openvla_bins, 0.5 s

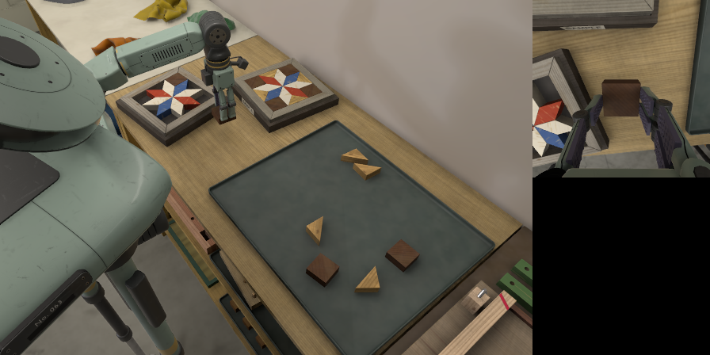R -127 -207 1198, 0 66 76, 49 66 -57, 54. Base. Camera 882, -1 -65 -76

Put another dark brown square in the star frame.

79 70 182 128 99 95 96 128 128 128
